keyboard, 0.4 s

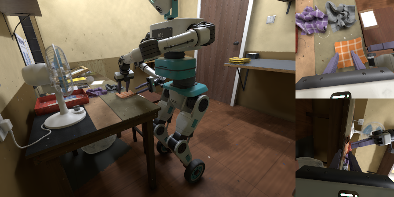R -110 369 1083, -84 16 -53, -13 -99 -9, 29. L -207 338 1004, -23 90 37, 84 0 54, 50. Base. Camera 1134, -2 38 93, 100 6 0

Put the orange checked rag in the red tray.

R> a1 s1 L> a1 f2 w2
